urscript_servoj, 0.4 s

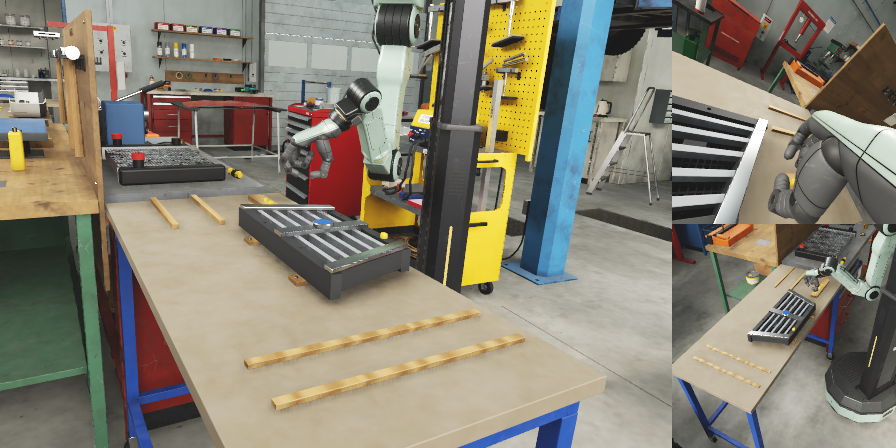R joints -72 -3 138 -43 -111 46, 312 298 129, 9 1 -100, 100 2 9, 13, tips 22 33 128, 23 79 130, 8 52 89, -13 49 80. Torso joints 685. Base. Camera 206 1646 398, 1 -96 -28, -100 -3 5
servoj([-1.2550, -0.0441, 2.4064, -0.7466, -1.9457, 0.8085])
rq_move(226)
set_thumb([0.022, 0.033, 0.128])
set_index([0.023, 0.079, 0.130])
set_middle([0.008, 0.052, 0.089])
set_ring([-0.013, 0.049, 0.080])
set_torso([0.685])
set_base([0.000, 0.000, 0.0000])

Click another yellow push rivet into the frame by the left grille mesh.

servoj([-1.0230, -0.1664, 2.3784, -0.6874, -1.7862, 0.8486])
rq_move(225)
set_index([0.023, 0.080, 0.130])
set_ring([-0.013, 0.048, 0.079])
set_base([0.000, 0.000, 0.0002])
